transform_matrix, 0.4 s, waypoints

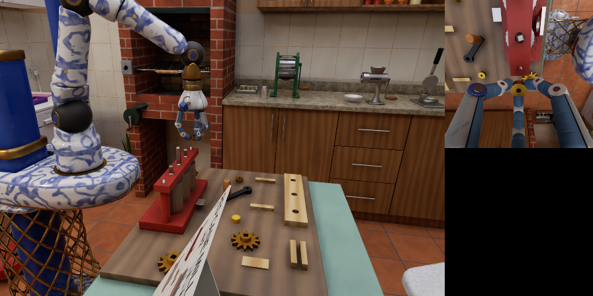R 419 95 197, 0 0 -100, -87 50 0, 22, tips 0 -20 146, 16 9 146, -16 8 146. Base. Camera 688 -783 496, -18 92 -35, 98 20 1
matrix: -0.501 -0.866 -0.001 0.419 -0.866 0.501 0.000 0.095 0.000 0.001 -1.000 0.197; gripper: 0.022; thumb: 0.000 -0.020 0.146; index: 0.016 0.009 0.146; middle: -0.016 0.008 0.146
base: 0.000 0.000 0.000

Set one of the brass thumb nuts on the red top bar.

matrix: -0.124 -0.992 -0.004 0.412 -0.992 0.124 -0.005 0.080 0.006 0.003 -1.000 0.193; gripper: 0.007; thumb: 0.000 -0.011 0.142; index: 0.004 0.004 0.140; middle: -0.001 0.000 0.139
